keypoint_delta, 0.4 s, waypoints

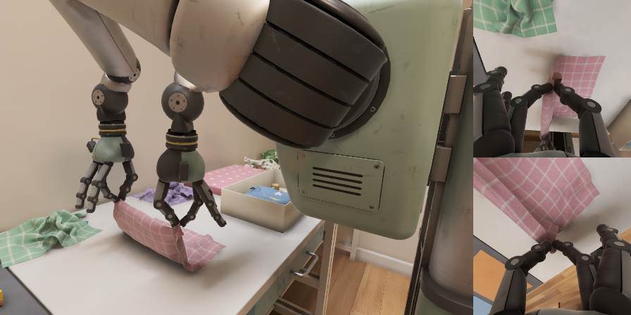R -104 232 502, -3 100 4, 96 1 29, 0, tips 0 -9 145, 23 77 145, 0 7 147, -23 84 143. L -281 232 615, 5 100 -3, 54 0 84, 0, tips 0 12 144, 23 -78 145, 0 -6 146, -23 -78 145. Base. Camera 352, 1 19 98, 100 -5 0

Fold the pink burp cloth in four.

R502502505500500498500500498t500516493i500500500m500475486r500505496 L503502504498500500498500500t500486494i500500500m500521489r500500500 B500500500
